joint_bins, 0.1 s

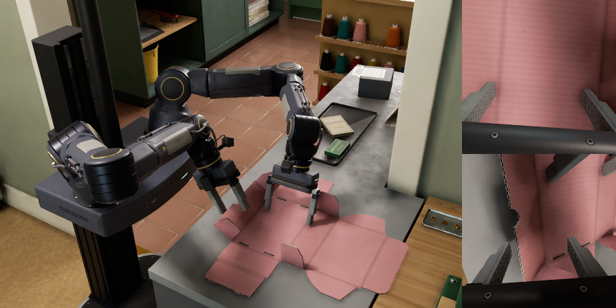R joints 19 63 68 126 -105 83 12, 418 -45 53, 49 0 -87, 87 0 49, 72. L joints 29 78 75 86 -77 75 -35, 530 43 17, 1 -35 -94, -100 -2 0, 110. Torso joints 516. Base. Camera 1002 -901 888, -47 69 -55, 84 54 -4

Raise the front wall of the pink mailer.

128 130 131 110 145 127 107 167 128 128 128 128 128 128 128 255 127 128 128 128
